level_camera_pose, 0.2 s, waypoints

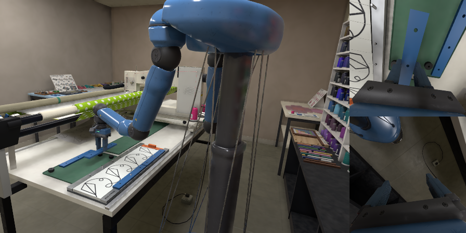R 324 493 1467, 0 100 0, -66 0 75, 94. L -393 500 1137, 0 100 -1, -93 0 38, 35. Base. Camera 1422, 1 25 97, 100 -5 0
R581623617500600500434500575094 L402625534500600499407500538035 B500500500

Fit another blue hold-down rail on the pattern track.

L414626545500600500408500539027
